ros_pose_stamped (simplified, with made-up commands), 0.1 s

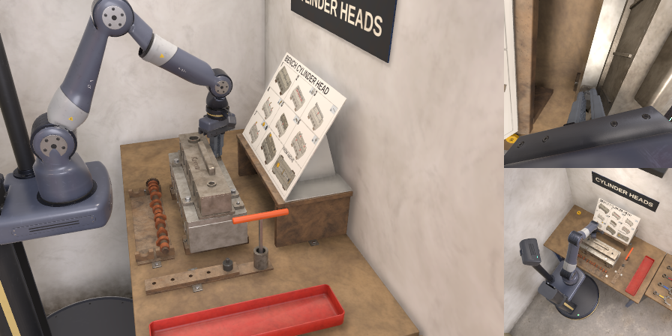R 505 27 125, -8 1 -100, -85 -53 6, 11. Base. Camera 261 -1239 793, 24 84 -49, 96 -28 -1
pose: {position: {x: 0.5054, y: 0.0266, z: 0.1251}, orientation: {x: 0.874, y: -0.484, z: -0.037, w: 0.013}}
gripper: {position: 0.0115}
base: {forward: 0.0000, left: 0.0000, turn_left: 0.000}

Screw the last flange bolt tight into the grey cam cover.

pose: {position: {x: 0.5053, y: 0.0262, z: 0.1246}, orientation: {x: 0.724, y: -0.688, z: -0.029, w: 0.029}}
gripper: {position: 0.0004}
